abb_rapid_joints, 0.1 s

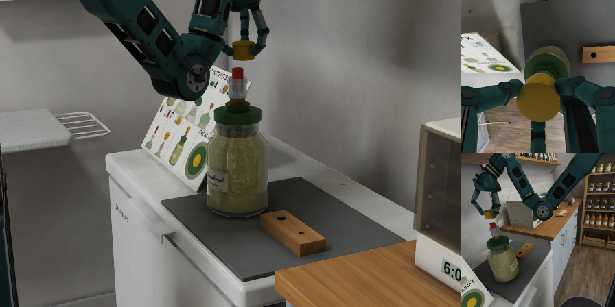R joints -32 34 122 26 -107 164, 439 297 382, 13 18 -98, -39 -90 -21, 42, tips 0 -28 152, 26 15 152, -25 15 152. Torso joints 844. Base. Camera 6 -1257 663, 24 92 -31, 97 -25 -1
MoveAbsJ [-32.4,34.4,122.1,25.8,-106.8,164.2], vmax, fine, tool0;
g_MoveTo 42.1;
Set_thumb [0.0,-28.4,151.6];
Set_index [26.2,15.1,151.6];
Set_middle [-25.5,14.7,151.6];
Set_torso [844.0];
Set_base [0.0,0.0,0.0];

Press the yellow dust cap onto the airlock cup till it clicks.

MoveAbsJ [-33.5,32.8,122.7,26.4,-106.1,163.5], vmax, fine, tool0;
g_MoveTo 27.0;
Set_thumb [0.0,-9.3,143.5];
Set_index [2.2,1.1,139.6];
Set_middle [-1.4,0.7,139.6];
